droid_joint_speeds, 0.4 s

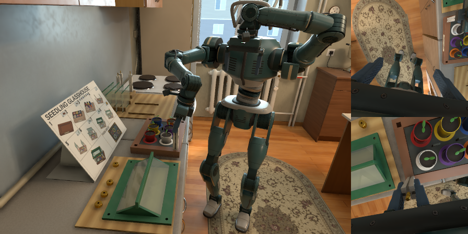R joints 89 16 -95 63 -102 92 116, 591 -142 138, 10 -25 -96, -93 -36 0, 21. L joints 126 21 -97 90 -57 97 -111, 413 53 378, 0 0 -100, 0 -100 0, 110. Torso joints 442. Base. Camera 1346 277 596, -79 -44 -42, -50 87 2

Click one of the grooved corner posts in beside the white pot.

[0.01, 0.00, 0.00, 0.00, 0.00, 0.01, 0.00, 0.60, 0.00, 0.00, 0.00, 0.00, 0.00, 0.00, 0.00, 0.00, 0.000, 0.000, 0.000, 0.000]
